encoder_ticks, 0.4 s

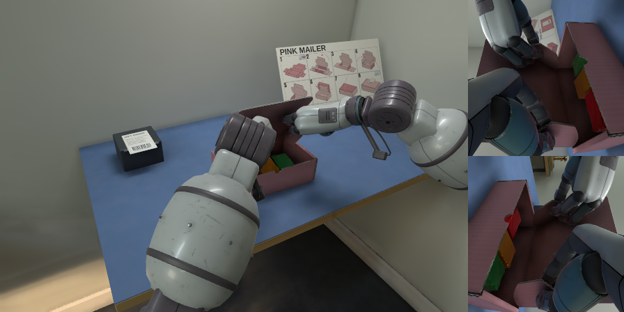R joints 70 37 -33 115 31 -57 -37, 835 -149 143, 79 -22 -56, 34 93 11, 0, tips 21 44 152, 28 62 153, 6 61 152. L joints 74 28 -39 112 29 -58 -39, 845 39 144, 82 14 -56, -24 96 -12, 0, tips 21 -48 152, 30 -67 154, 6 -67 152. Torso joints 361. Base. Camera 252 357 541, 74 -40 -54, -47 -88 0
2839,2471,1677,3361,2402,1397,1621,0,21,44,152,28,62,153,6,61,152,2892,2372,1606,3319,2377,1389,1607,0,21,-48,152,30,-67,154,6,-67,152,361,0,0,2048

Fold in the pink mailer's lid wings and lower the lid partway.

2737,2474,1686,3393,2269,1521,1626,0,24,65,145,29,48,147,7,59,151,2795,2381,1610,3350,2248,1518,1606,0,23,-68,144,29,-53,148,7,-64,152,361,0,0,2048
